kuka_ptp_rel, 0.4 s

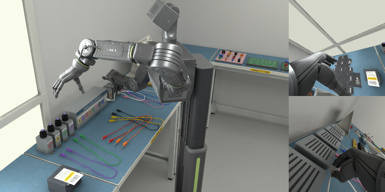R joints 10 25 59 60 -30 -71 75, 222 -707 860, 6 -4 -100, -63 -77 -1, 10, tips 10 27 104, 20 49 106, 5 50 106, -9 36 47, -18 35 43. L joints -25 133 40 108 101 -58 50, 515 236 1349, 0 0 -100, -100 0 0, 81, tips 13 10 103, 18 -89 104, 3 -90 105, -11 -90 102, -24 -88 86. Torso joints 881. Base. Camera 451 1346 1896, -18 -87 -46, -98 20 1

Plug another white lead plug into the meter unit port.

R: PTP_REL {A1 0.88, A2 0.41, A3 -0.61, A4 -1.47, A5 -0.55, A6 0.37, A7 0.78}
R: GRIP(0.3)
R: SET_thumb({thumb_x -0.2, thumb_y 1.9, thumb_z -1.4})
R: SET_middle({middle_x 0.3, middle_y -1.9, middle_z -1.4})
L: PTP_REL {A1 -0.10, A2 0.07, A3 0.02, A4 -0.11, A5 0.02, A6 0.03, A7 -0.04}
